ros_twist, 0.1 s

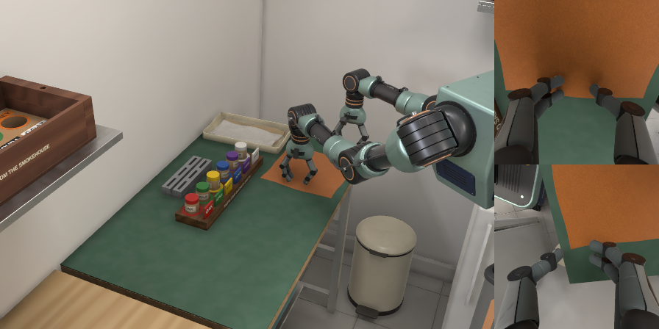R 646 -111 74, -6 4 -100, 90 43 -4, 38, tips 0 -28 145, 12 27 147, -12 27 147. L 629 121 27, 2 -3 -100, -85 -52 -1, 38, tips 0 28 146, 12 -27 147, -12 -27 147. Base. Camera -620 1156 1106, 70 -47 -54, -54 -84 2

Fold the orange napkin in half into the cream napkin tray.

right_twist: {linear: {x: 0.002, y: 0.000, z: -0.009}, angular: {x: 0.00, y: 0.00, z: 0.00}}
right_gripper: {position: 0.038}
right_thumb: {thumb_x: 0.000, thumb_y: 0.000, thumb_z: 0.000}
right_index: {index_x: 0.000, index_y: 0.000, index_z: 0.000}
right_middle: {middle_x: 0.000, middle_y: 0.000, middle_z: 0.000}
left_twist: {linear: {x: -0.002, y: 0.002, z: -0.016}, angular: {x: 0.01, y: -0.05, z: -0.02}}
left_gripper: {position: 0.038}
left_thumb: {thumb_x: 0.000, thumb_y: 0.000, thumb_z: 0.000}
left_index: {index_x: 0.000, index_y: 0.000, index_z: 0.000}
left_middle: {middle_x: 0.000, middle_y: 0.000, middle_z: 0.000}
cmd_vel: {linear: {x: 0.000, y: 0.000}, angular: {z: 0.00}}
